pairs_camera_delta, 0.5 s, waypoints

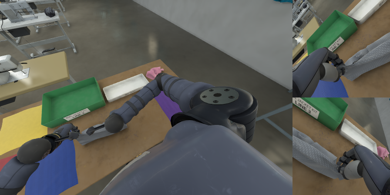R -173 150 596, 2 61 79, -37 -73 58, 0, tips 16 45 122, 21 57 125, 4 55 124, -12 52 122, -28 54 110. L -379 209 534, 3 61 79, 37 73 -57, 0, tips 15 -46 122, 20 -59 125, 4 -58 124, -13 -54 121, -28 -57 109. Base. Head -40 56. Camera 700, 0 -56 -83

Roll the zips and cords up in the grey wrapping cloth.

R: position x=-7 y=-11 z=+9 rotation rx=-0.2 ry=+0.1 rz=+0.2 thumb thumb_x=+1 thumb_y=+10 thumb_z=-4 index index_x=-1 index_y=-9 index_z=-3 middle middle_x=+0 middle_y=-2 middle_z=-1 ring ring_x=+0 ring_y=+1 ring_z=+0 little little_x=+0 little_y=+0 little_z=+0 | L: position x=-8 y=-12 z=+10 rotation rx=-0.2 ry=+0.1 rz=+0.2 thumb thumb_x=+1 thumb_y=-9 thumb_z=-4 index index_x=+0 index_y=+9 index_z=-3 middle middle_x=+0 middle_y=+1 middle_z=-1 ring ring_x=+0 ring_y=+0 ring_z=+0 little little_x=+0 little_y=+0 little_z=+0
